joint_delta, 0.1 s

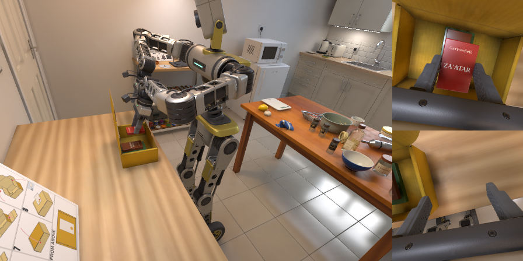R joints 103 52 -115 137 64 -75 93, 362 -178 994, 34 -3 -94, -7 -100 0, 84. L joints 83 20 -96 112 60 -85 91, 409 12 971, 34 -2 -94, -7 -100 0, 49. Torso joints 481. Base. Camera 578 805 1466, -44 -73 -53, -88 47 10

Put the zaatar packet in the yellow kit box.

L475496484465472527484498 B500500500
